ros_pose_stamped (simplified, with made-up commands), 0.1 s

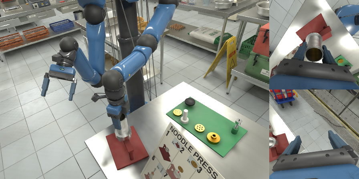R 482 -449 335, 68 -39 -62, -21 -91 35, 94. L 586 -222 199, 0 0 -100, -80 60 0, 52. Base. Camera 1092 -248 780, -76 15 -63, 27 96 -9
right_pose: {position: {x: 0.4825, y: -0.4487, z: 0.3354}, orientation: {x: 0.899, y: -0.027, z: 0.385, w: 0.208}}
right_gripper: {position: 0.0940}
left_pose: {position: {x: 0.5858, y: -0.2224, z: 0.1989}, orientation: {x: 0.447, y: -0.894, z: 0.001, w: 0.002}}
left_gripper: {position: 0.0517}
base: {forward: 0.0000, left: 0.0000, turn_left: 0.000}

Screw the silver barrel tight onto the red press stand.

right_pose: {position: {x: 0.4817, y: -0.4481, z: 0.3361}, orientation: {x: 0.899, y: -0.027, z: 0.385, w: 0.208}}
left_pose: {position: {x: 0.5852, y: -0.2219, z: 0.1987}, orientation: {x: 0.224, y: -0.975, z: 0.002, w: -0.002}}
left_gripper: {position: 0.0419}
base: {forward: -0.0001, left: 0.0002, turn_left: 0.000}
